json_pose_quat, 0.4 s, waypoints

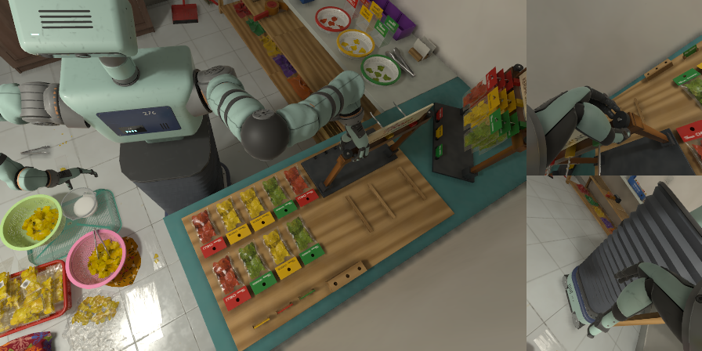R 63 -379 742, 1 0 -100, -50 87 -1, 81, tips 13 -10 103, 18 89 104, 3 90 105. L 254 579 1080, 0 -1 -100, -80 -60 0, 31, tips 13 -18 104, 18 -63 106, 3 -60 105. Base. Camera 580 240 1749, -39 10 -91, 16 99 4
{"right": {"position": [0.063, -0.379, 0.742], "rotation": [0.005, -0.259, 0.966, -0.003], "gripper": 0.081, "thumb": [0.013, -0.010, 0.103], "index": [0.018, 0.089, 0.104], "middle": [0.003, 0.090, 0.105]}, "left": {"position": [0.254, 0.579, 1.080], "rotation": [0.002, 0.895, -0.445, 0.003], "gripper": 0.031, "thumb": [0.013, -0.018, 0.104], "index": [0.018, -0.063, 0.106], "middle": [0.003, -0.060, 0.105]}, "base": [0.000, 0.000, 0.000]}

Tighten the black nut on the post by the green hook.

{"right": {"position": [0.063, -0.378, 0.742]}, "left": {"position": [0.254, 0.579, 1.081], "rotation": [0.001, 0.915, -0.404, -0.002], "gripper": 0.009, "thumb": [0.013, -0.024, 0.104], "index": [0.018, -0.056, 0.106], "middle": [0.003, -0.056, 0.105]}}
